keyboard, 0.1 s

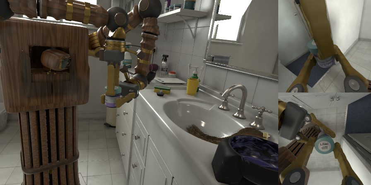R -71 153 572, 0 100 0, -9 0 -100, 53. L -73 196 568, -42 14 -90, -90 0 43, 42. Camera 285, 2 27 96, 100 -9 0

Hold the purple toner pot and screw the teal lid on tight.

R> x9 L> x8
